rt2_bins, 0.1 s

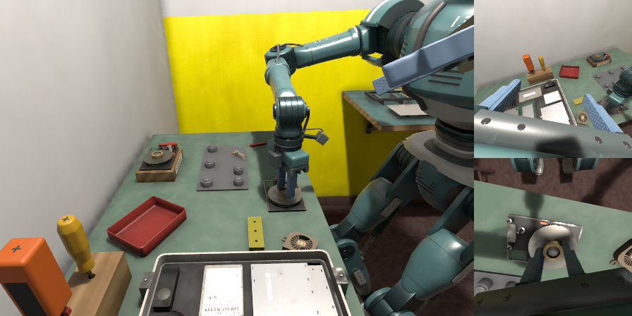R 421 -21 36, -1 1 -100, -19 98 1, 34. L 431 268 381, 81 -36 -46, -54 -78 -33, 110. Base. Camera 657 532 461, -17 -86 -49, -98 22 -3

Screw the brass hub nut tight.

0 128 127 127 128 128 87 255 128 128 128 128 128 128 0 128 128 128
